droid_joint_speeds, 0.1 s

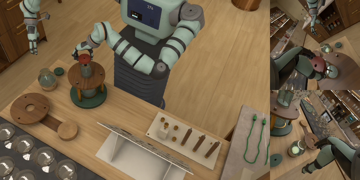R joints 37 100 -54 104 126 -38 -21, 433 -429 232, 0 0 -100, 84 54 0, 75, tips 13 -4 104, 18 83 106, 3 83 105. L joints 72 15 -55 101 79 -94 61, 398 -139 292, 0 0 -100, -54 84 0, 50, tips 13 -5 105, 18 -68 105, 3 -68 105. Torso joints 310. Base. Camera 1004 438 1115, -56 -26 -79, -51 85 8

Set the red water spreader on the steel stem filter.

[-0.01, -0.03, -0.01, -0.01, -0.02, 0.01, 0.00, 0.07, 0.000, 0.000, 0.000, 0.000, 0.000, 0.000, 0.000, 0.000, 0.000, -0.08, -0.07, -0.01, -0.07, -0.02, -0.03, -0.03, 0.56, 0.000, 0.000, 0.000, 0.000, 0.000, 0.000, 0.000, 0.000, 0.000, 0.010, 0.000, 0.000, 0.00]
